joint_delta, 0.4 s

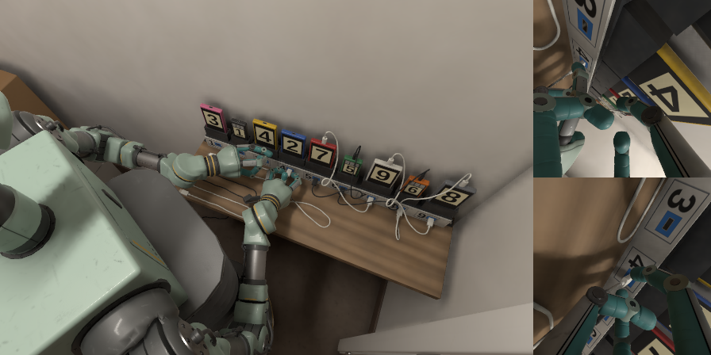R joints 7 6 -42 102 4 -55 38, 497 48 831, 77 39 -51, 47 21 86, 31, tips 0 28 102, 18 10 146, -19 10 146. L joints 11 40 -57 121 -27 -48 -20, 473 104 919, 90 -38 -20, 42 86 27, 10, tips 0 0 147, 16 -10 108, -17 -10 109. Torso joints 449. Base. Camera 169 -295 1705, 28 39 -88, 75 -66 -5

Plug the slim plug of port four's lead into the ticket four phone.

R497502502520510481500499t500500500i500500500m501500500 L500500500500500500500501t500500500i500500501m500500500
